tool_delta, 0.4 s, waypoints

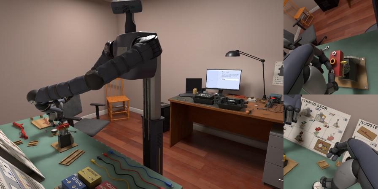R -594 400 1118, 5 81 -58, -52 -47 -71, 46, tips 15 16 124, 24 77 126, 7 77 126, -10 40 66, -21 39 60. L -481 395 923, -1 100 0, -25 0 -97, 2, tips 18 -33 106, 19 -56 107, 6 -44 64, -9 -41 58, -22 -41 52. Base. Camera 1383, 0 23 97, 100 2 0

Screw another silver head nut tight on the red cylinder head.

R500500500500500500501t500500500i500500500m500501500r500500500l500500500 L500502499499500433505t500502500i499494500m500500505r500502503l501501503 B500500500
